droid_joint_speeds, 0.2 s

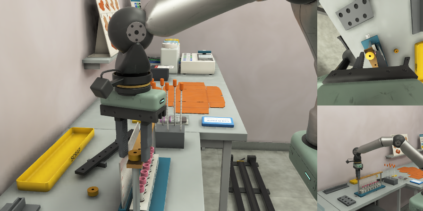R joints -47 40 -22 73 15 70 132, 550 343 176, 0 0 -100, 95 -31 0, 35. Torso joints 533. Camera 451 895 442, 9 -95 -30, -100 -9 0

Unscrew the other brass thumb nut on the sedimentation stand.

[0.00, 0.00, 0.00, -0.01, 0.01, 0.00, 0.02, 0.80, 0.000]
